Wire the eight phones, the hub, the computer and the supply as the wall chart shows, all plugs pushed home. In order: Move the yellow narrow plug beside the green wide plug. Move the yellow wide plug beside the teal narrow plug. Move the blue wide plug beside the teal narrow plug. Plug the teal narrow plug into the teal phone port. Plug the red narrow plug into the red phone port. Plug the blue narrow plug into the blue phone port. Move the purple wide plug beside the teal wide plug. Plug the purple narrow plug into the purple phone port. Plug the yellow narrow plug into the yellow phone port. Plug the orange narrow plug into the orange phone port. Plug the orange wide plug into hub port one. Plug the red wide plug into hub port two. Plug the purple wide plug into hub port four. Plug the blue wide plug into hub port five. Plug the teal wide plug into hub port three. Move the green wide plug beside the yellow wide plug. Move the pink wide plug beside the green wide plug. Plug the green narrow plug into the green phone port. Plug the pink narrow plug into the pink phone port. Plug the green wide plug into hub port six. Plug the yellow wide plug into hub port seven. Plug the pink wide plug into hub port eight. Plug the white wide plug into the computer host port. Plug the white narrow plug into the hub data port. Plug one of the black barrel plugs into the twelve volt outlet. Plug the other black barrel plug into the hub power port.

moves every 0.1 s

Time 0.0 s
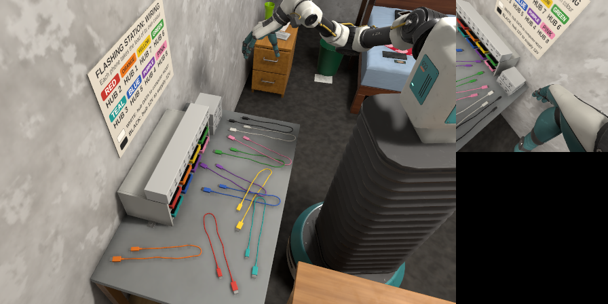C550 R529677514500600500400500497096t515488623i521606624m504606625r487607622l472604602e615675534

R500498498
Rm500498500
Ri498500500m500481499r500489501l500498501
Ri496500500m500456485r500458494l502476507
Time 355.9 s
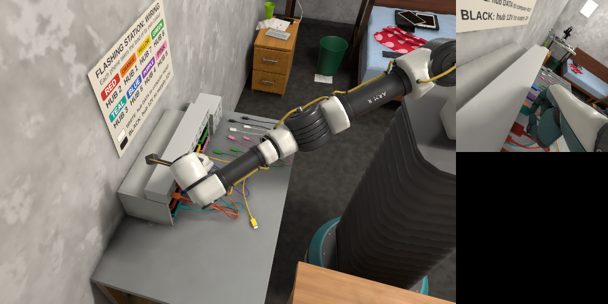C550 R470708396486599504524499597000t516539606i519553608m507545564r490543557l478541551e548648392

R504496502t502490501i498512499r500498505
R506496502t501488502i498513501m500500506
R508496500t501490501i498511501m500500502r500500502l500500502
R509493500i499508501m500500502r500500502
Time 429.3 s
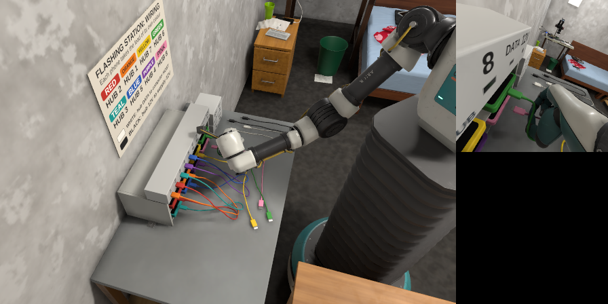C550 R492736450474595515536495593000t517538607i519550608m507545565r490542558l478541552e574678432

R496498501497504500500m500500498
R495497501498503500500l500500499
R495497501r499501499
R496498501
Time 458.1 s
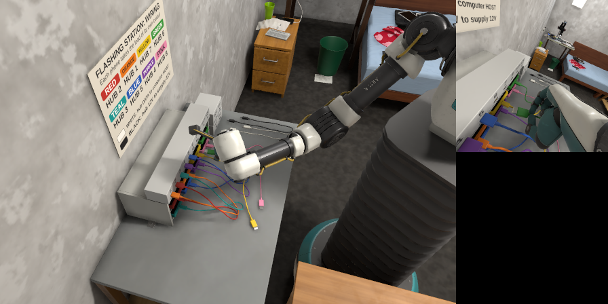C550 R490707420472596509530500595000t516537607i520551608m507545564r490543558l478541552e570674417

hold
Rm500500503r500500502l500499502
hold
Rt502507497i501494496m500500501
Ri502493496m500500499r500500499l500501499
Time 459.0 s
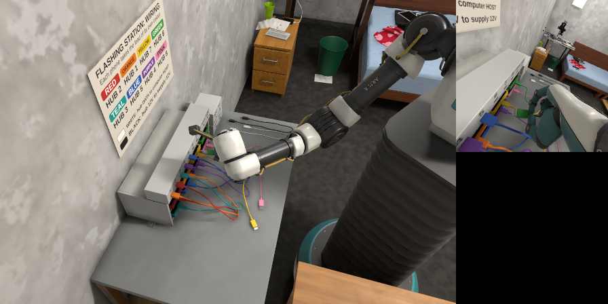C550 R490707419472596509530500595000t517537607i522550608m507545566r490542559l478541554e570674417

R502498500t501505498i498496497l501500500
R502497500m500499501r500500501l501499501
hold
Ri501495497m500499502r500500502
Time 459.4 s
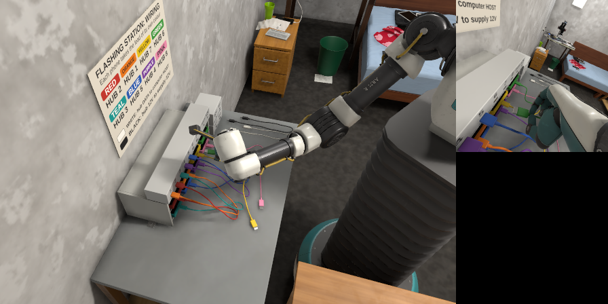C550 R490707419472596509530500595000t516537607i519551608m507544567r490542559l479540554e570674417

R502498500
hold
R500498501500501500500
R497499502500503499500
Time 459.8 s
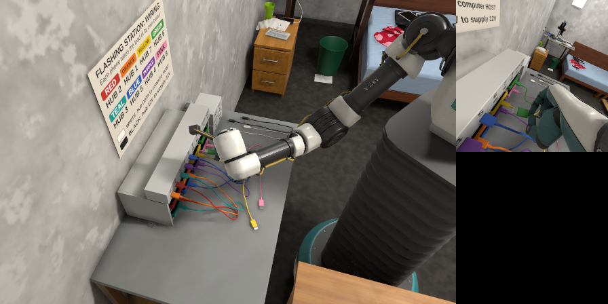C550 R490707420472596509530500595000t516537607i520551608m507543568r490542561l479540554e570674417

R495499502500504499500
R494499502500504498500
R493499502500505498500
R492499503500505498500
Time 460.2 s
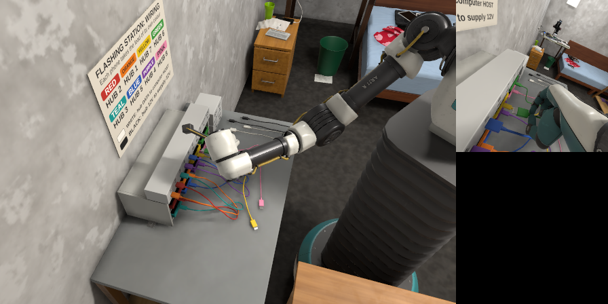C550 R487708421475596511537499593000t516537607i520551608m507543568r490542561l479540554e566669415

R493499503500504499500
R493498503500504499500
R494498502500505498500
R495498502499504498500
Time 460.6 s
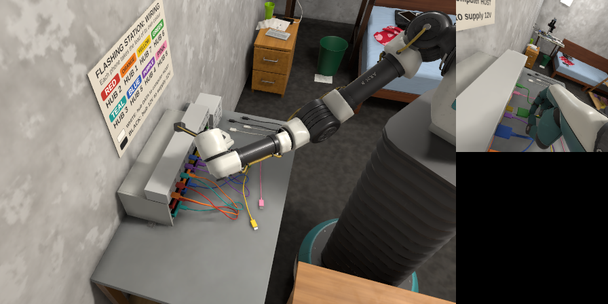C550 R483708422479597513543498590000t516537607i520551608m507543568r490542561l479540554e560662412

R497499501499503499500
hold
hold
hold
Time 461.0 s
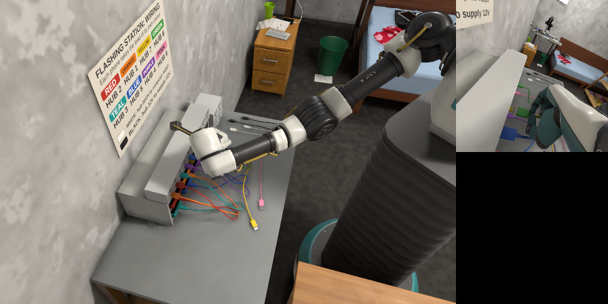C550 R482708422480597512545498589000t516537607i520551608m507543568r490542561l479540554e558660411

hold
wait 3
R499497500501501500500
R496497500
R495497500
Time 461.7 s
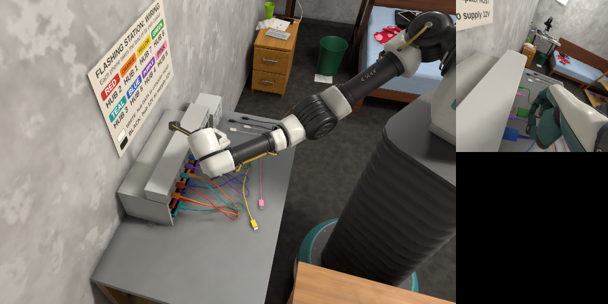C550 R481708422480597513546497589000t516537607i520551608m507543568r490542561l479540554e557657410

R497498501
R497497501
R497497502
Rm500500501l500500501
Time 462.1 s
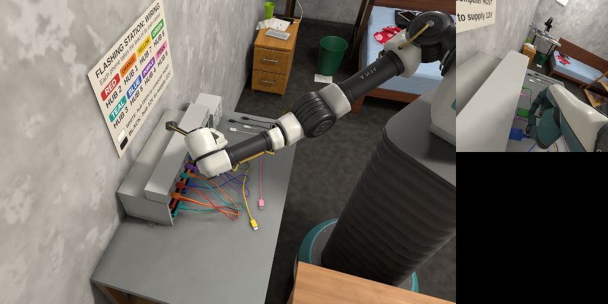C550 R479708423481597513546497589000t516537607i520551608m507543568r490542561l479540554e555654409

hold
Rr500499501l500500501
Rm500500501
R499497501l500500501
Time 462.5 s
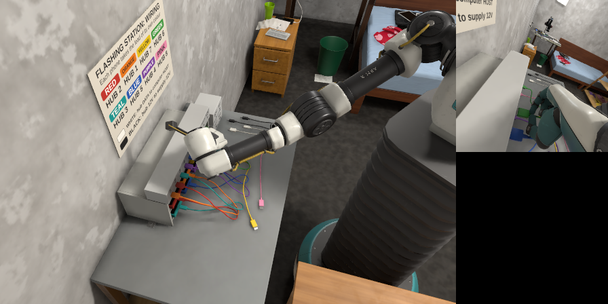C550 R479708423481597513546497589000t515537607i520551608m507543569r490541562l479540556e555653409

R498497501r500500501
R496496502
R494496502m500500501
R493496502
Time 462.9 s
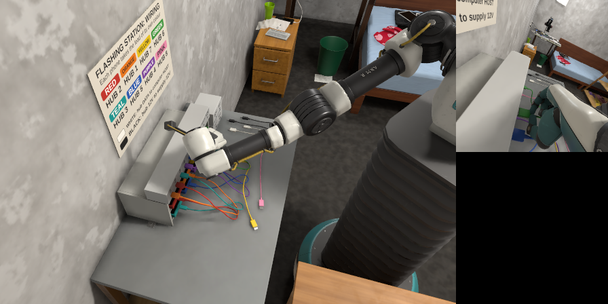C550 R478708423481597513546497589000t515538607i520552608m507543570r490541562l478540556e554650408

hold
Rt504505497i501492496m500500499
R496495502
Rt504507496i502491495r499500499l501500499
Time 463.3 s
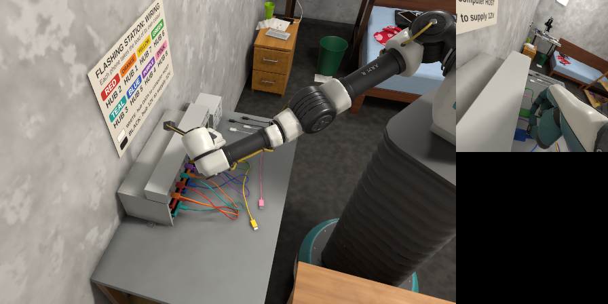C550 R478708423481597513546497589000t514538607i519552609m507543570r490541562l478540556e553648407

hold
Rt504508495i502491494m500501499
hold
R498496501t504510495i502490493r500501499l500500499
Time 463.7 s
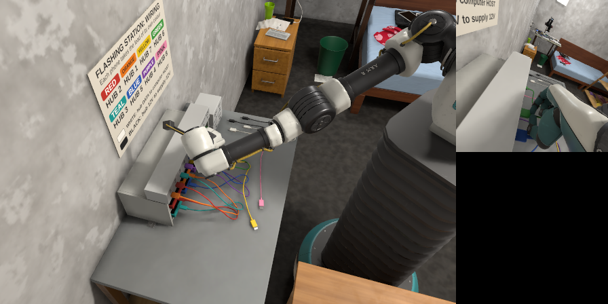C550 R477708423481597513546497589000t514538606i519551608m507544569r490541562l479540555e553648407

R497496501t504509495i502490494m500500499
R496496501t504505497i501493496
Rt504504498i501494497m500500501l500500501
R496496502r500499501
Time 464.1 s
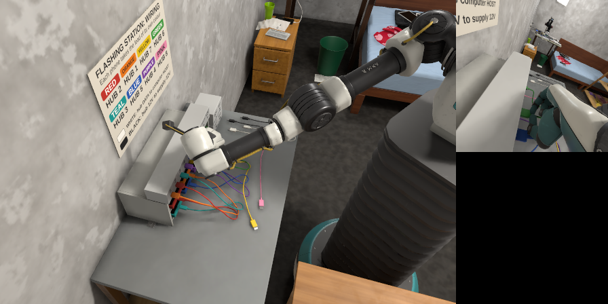C550 R477708423481597513546497589000t514538606i519552608m507544569r490542561l478540555e552645406

hold
hold
R498496501i501494496m499499501r500500501l501500501
R500496501t503501498i500498497m499499502r500500502
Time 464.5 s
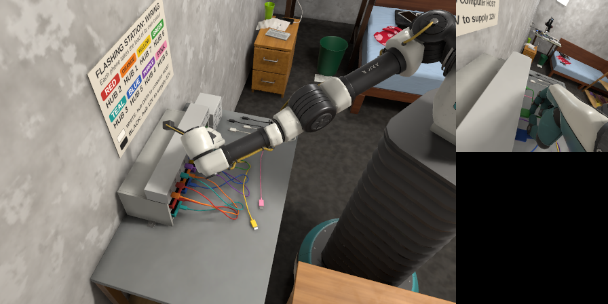C550 R477708423480597513546497589000t515538607i520552608m506543570r490541562l479540556e552646406

R501496500t503495500i499506499m500500503l500500502
R503496500t503492500i498512500m500500504r500499503
R506497499t503491501i498513500m500500502r500500502l500500502
R507497498500501500500t504490502i499508500m500500502r500500502
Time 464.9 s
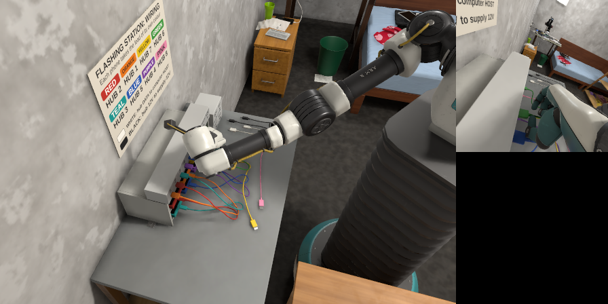C550 R478708424480597513546497589006t516533605i518564607m506543573r490540565l478540558e554652409

R507495497t504491502
R507492496l501499501
R510489496503500498500t502495501i500499500
R512485496506500497500t499501500
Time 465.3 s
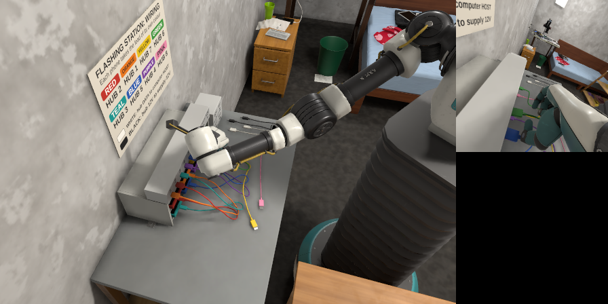C550 R481705422482597516546494589014t519525607i518565608m506543574r490540566l479539560e556656409

R514485496508500496500t498503499
R514487496509500495500
R511491497508500496500
R507494498506501497500t500501500
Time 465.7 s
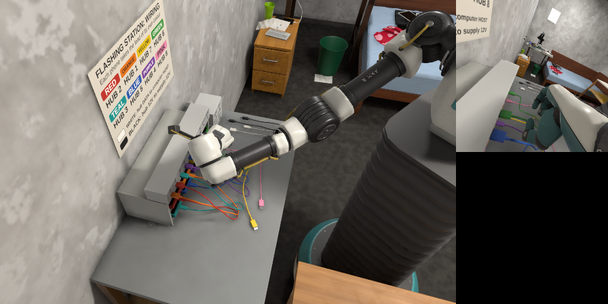C550 R486701421488596527545481587011t517528606i518565608m506543574r490540566l479539560e557655406

hold
hold
R502498500
hold
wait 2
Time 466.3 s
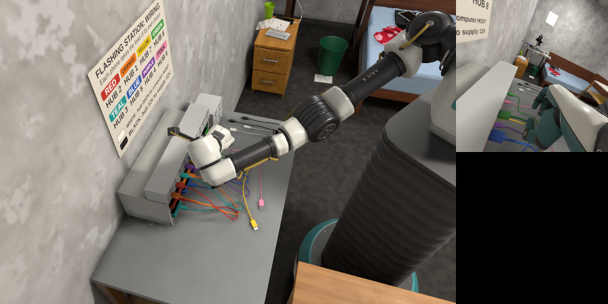C550 R486700421489595529546480586010t518529606i518565608m506543574r490540566l479539560e557654405

B499500505
B498500518
B496499531
B496499534
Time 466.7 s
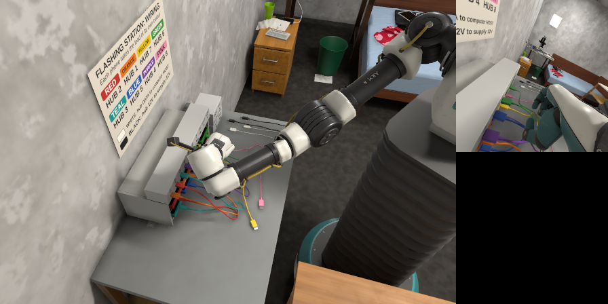C550 R486700413487595528541480589010t518529606i518565608m506543574r490540566l479539560e557654401

B497500524
hold
hold
hold
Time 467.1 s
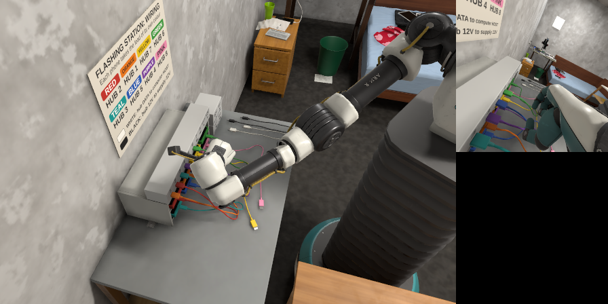C550 R486700406486595527538479590010t518529606i518565608m506543574r490540566l479539560e558654397

hold
hold
hold
R500495500499495500500
R497491500498489501500
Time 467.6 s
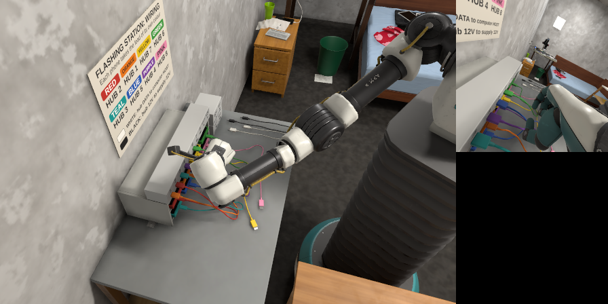C550 R485700406486595526535480591010t518529606i518565608m506543574r490540566l479539560e558655398

R497485500498482501500
R499479501498476502500
R506477501499474503500
R513477501500475503500
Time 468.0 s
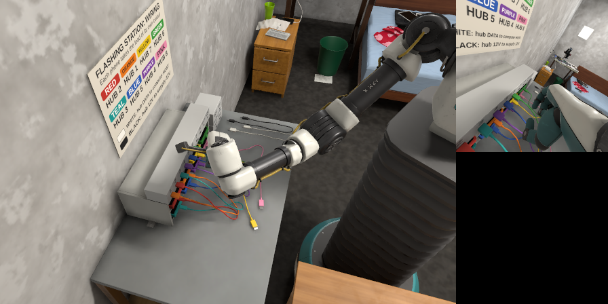C550 R484693406476595518505483598010t518529606i518565608m506543574r490540566l479539560e566668406

R521484499498478504500
R528492497494480506500
R535497496492480506500
R541498498491480506500
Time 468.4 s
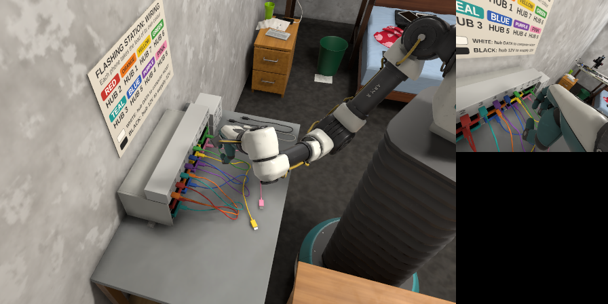C550 R495689405466594502475489596010t518529606i518565608m506543574r490540566l479539560e579681418

R545500499490480506500
R547504501490481506500
R542511502492482505500
R527524501494486503500
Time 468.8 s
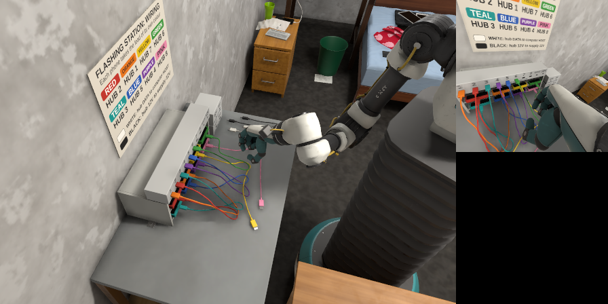C550 R511690404461590482453497588010t518529606i518565608m506543574r490540566l479539560e599691434

R511532498497489501500
R502532492499486499500
R501526487500481498500
R502520485501479497500
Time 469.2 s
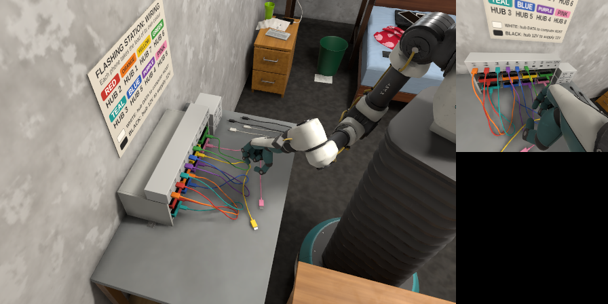C550 R516704401467589469432501574010t518529606i518565608m506543574r490540566l479539560e608692443

R504517485501479497500
R505515485500479498500
R507515485500478499500
R508514485500478500500
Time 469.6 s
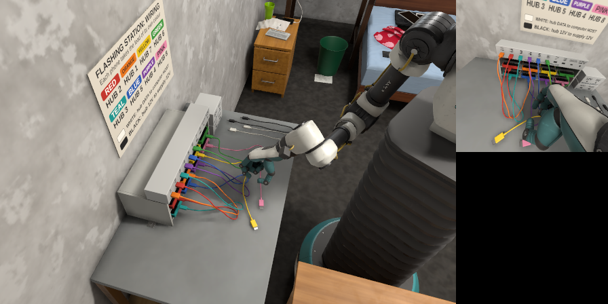C550 R518711396479590463415502553010t518529606i518565608m506543574r490540566l479539560e610691449

R509514485499479500500
R510513485498479501500
R512513486498479502500
R512512487498479502500
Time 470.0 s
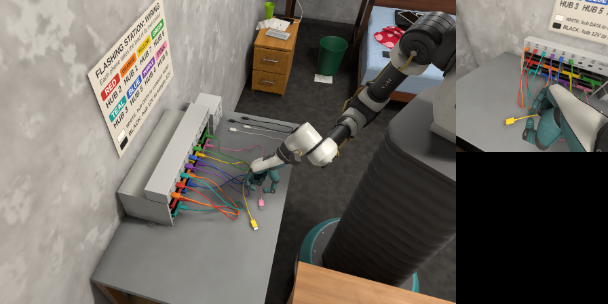C550 R522717389491590457403502524010t518529606i518565608m506543574r490540566l479539560e612690455

R510514488497479502500
R504518490498479500500
R498523492500478499500
R491525494500479499500
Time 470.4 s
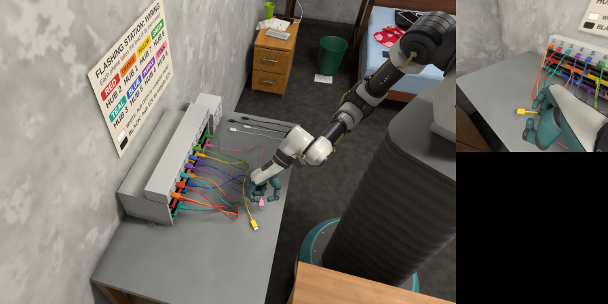C550 R526725385504589454400501493010t518529606i518565608m506543574r490540566l479539560e609688461

R488523497499481500500
R488518500499485501500
R490511501499490501500
R495504501499495501500
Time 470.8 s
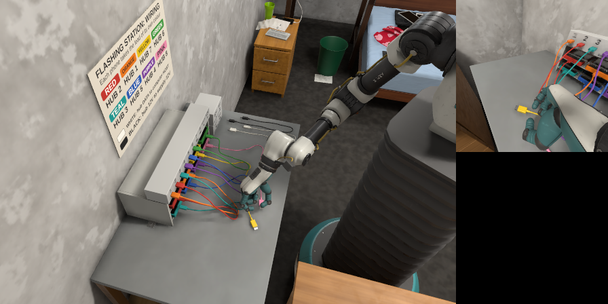C550 R521735384516588456406501467010t518529606i518565608m506543574r490540566l479539560e601685462

hold
hold
R501499499
hold
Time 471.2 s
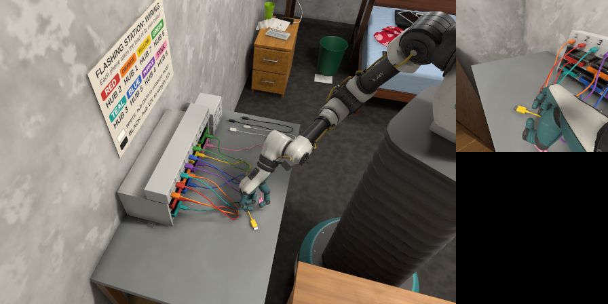C550 R521735384516588456406500466010t518529606i518565608m506543574r490540566l479539560e600685463

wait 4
R500499499
hold
hold
R500500498
R497506495500499500500
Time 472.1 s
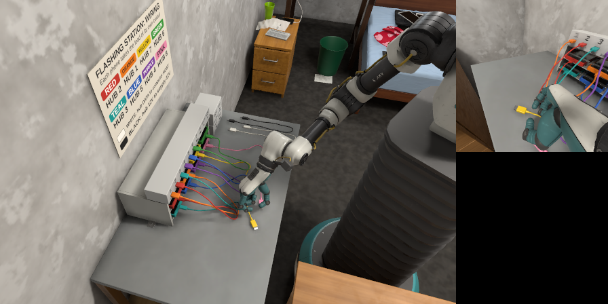C550 R520735384516588456406500466010t518529606i518565608m506543574r490540566l479539560e600685462

R494512492
R493516490501499500500
R493517490501499500500
R496516493
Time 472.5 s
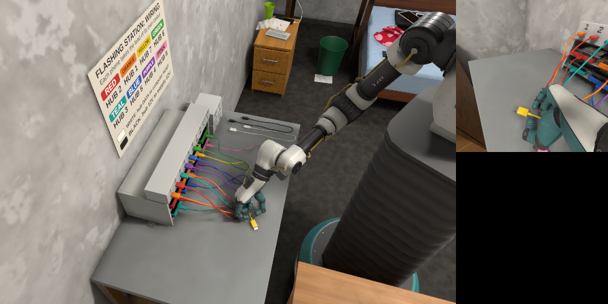C550 R517743380517588456407500464010t518529606i518565608m506543574r490540566l479539560e599687455

R499511497
R500505500
hold
hold
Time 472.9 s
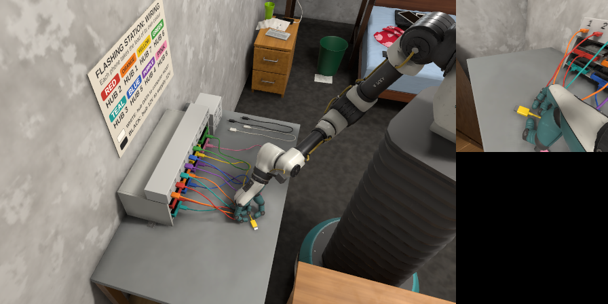C550 R517744380516588456407500464010t518529606i518565608m506543574r490540566l479539560e599688453

R501502500t500505500i500495500
R500503500
Ri501495500
R501503501i500495500
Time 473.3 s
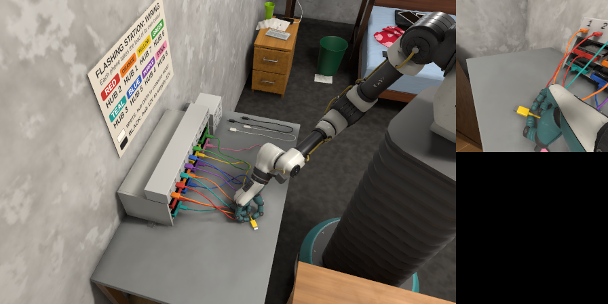C550 R517745380516589456407499464003t518533606i518559608m506543574r490540566l479539560e598688453

Rt499502500i500495500
Rt499502500i500495500
Rt499503500i500495500
Rt500503500i501495500
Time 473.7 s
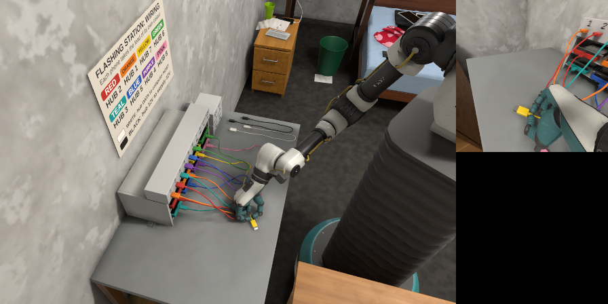C550 R517745380516589456407499464000t518536606i519553608m506543574r490540566l479539560e598688453

Rt500503500i501495499
Rt499499500i500499500
Rt500503498i501496497m500500499r500500499l500500499
Rt500504498m500500498r500501498l500501498
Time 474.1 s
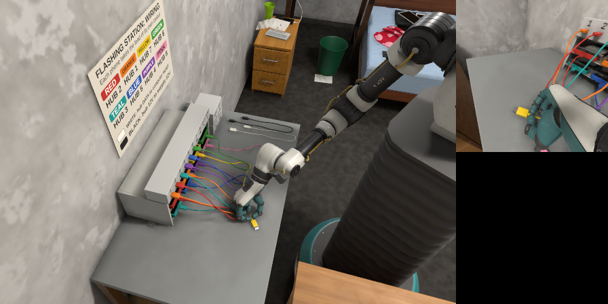C550 R517745380516589456407499464000t518536606i520552608m506543574r490540565l479539559e598688453

Rm500500497
Rt500505498i500495497r500501498
Rm500500498l500500499
Rt500506498i501494497m500500498r500500498l500500498
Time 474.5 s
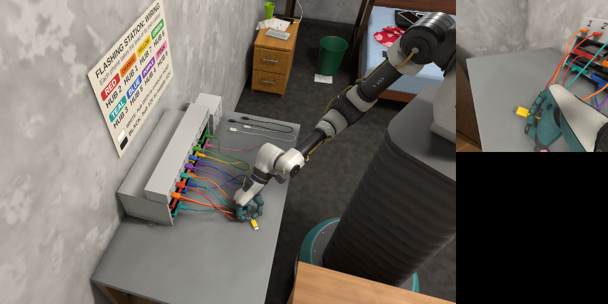C550 R517745380516589456407499464000t518536606i519552608m506543571r490541563l478540557e598688453

hold
Rt500507497i501493496
Rt500508496m500500499r500500499
Rt501509496i502492495r500501498l501500499
hold
Rt501510495i502491494m500500499
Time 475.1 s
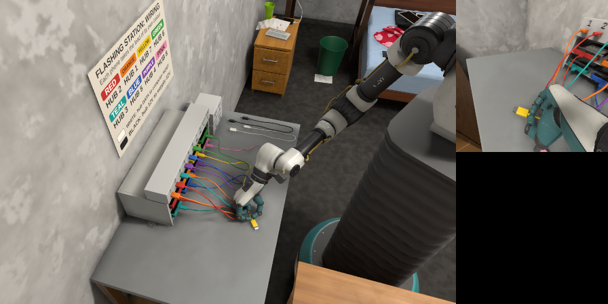C550 R516745380516589456407499464000t518536606i519551608m507544569r490542561l479540555e598688453

hold
R502502500t501512494i502490493m500500498r500500499l500500499
R502499500
R502496500t501513493i502489492r500500498l500501499
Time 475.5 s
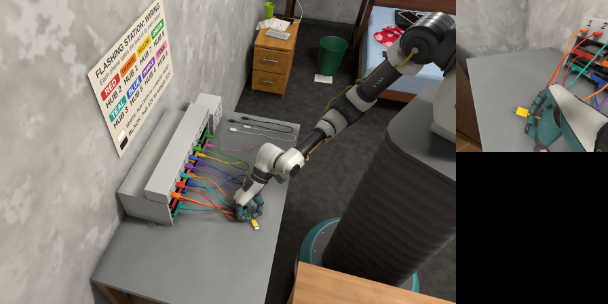C550 R517744380517589457407500464000t518537606i520552608m507544567r490542560l478540554e598688453

R502490500t501514493i502488492
R501485500t501514492i502487491m500501499
R500485499t501513493i502488492m500501498r500501498l500500498
R501488499t501510494i502490493m500500497l500501498
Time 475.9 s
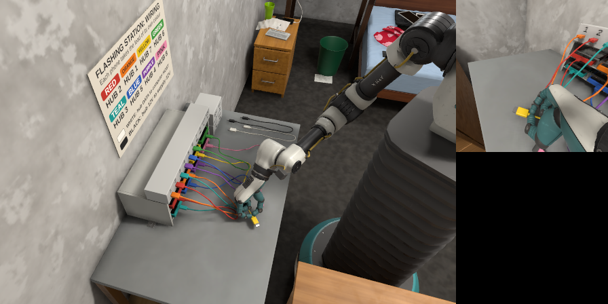C550 R517740380517588456407500464000t518537607i519552608m507545565r490542558l478541553e598687455

R501493499m500500497r500501498l500501498
Rr500501498
Rm500501499
R500498499
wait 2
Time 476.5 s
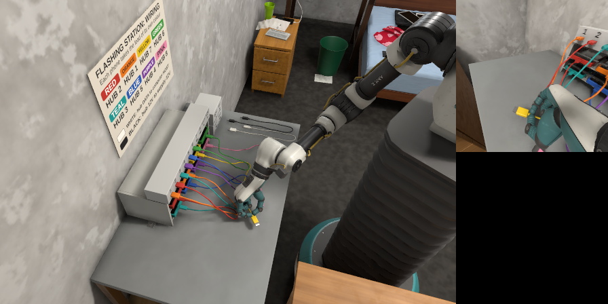C550 R517739380517588456407500464000t518537607i519552608m507545563r490543556l478542551e598687456

R504494502500505500500
R507489505500510500500
R509485508500515500500
R509483510500518500500
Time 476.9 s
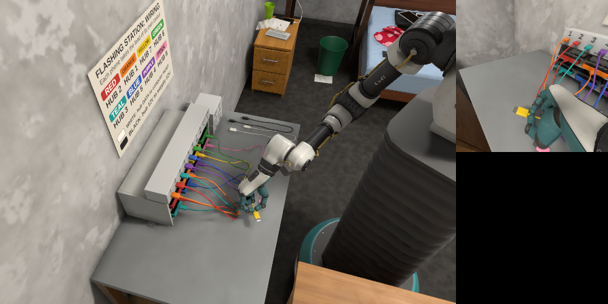C550 R519735382511588455403500477000t518537607i519552608m507545563r490543556l478542551e602687458

R508482512500520500500t501511494i502489493
R505482514500521500500t502513492i503487491
R501483515500521500500t502515491i503486490
R499483516500520500500t502517489i503484488
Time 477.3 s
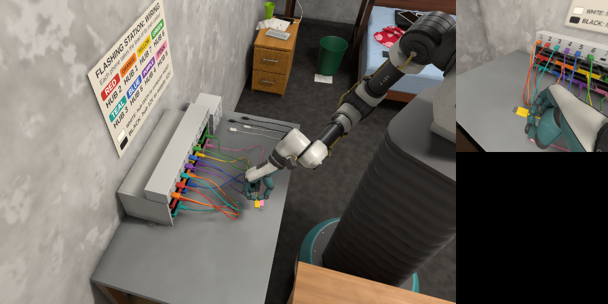C550 R520727389496588453400500510000t518537607i519552608m507545563r490543556l478542551e609688460

R498483516501520500500t502519488i504483487
R498483516501520500500t503521487i505481485
R499483516500521500500
R499483516500521500500
